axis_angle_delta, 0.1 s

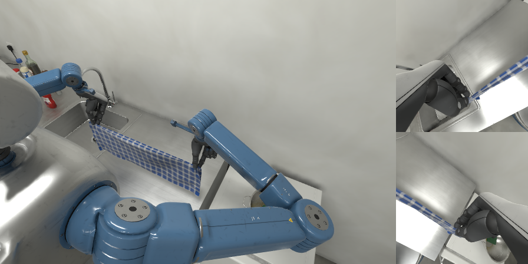R 526 -193 335, -40 0 -92, 92 0 -40, 0, tips 20 53 178, 33 68 178, 6 70 178, -15 61 80, -31 59 72. L 522 394 336, -41 0 -91, -91 0 41, 0, tips 20 -49 175, 33 -66 177, 5 -65 176, -15 -61 80, -31 -59 72. Camera -10 -437 1149, 63 29 -72, 45 -89 3

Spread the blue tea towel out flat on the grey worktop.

right position: 0.7 0.0 -0.6; thumb: 0.6 4.1 -1.7; index: -0.5 -1.5 -0.7; middle: 0.1 -1.6 -0.9; ring: 0.0 0.0 0.0; little: 0.1 0.0 0.0
left position: 0.7 0.0 -0.6; thumb: 0.5 -2.7 -1.0; index: -0.4 1.3 -0.5; middle: 0.2 1.1 -0.6; ring: 0.0 0.0 0.0; little: 0.1 0.0 0.0
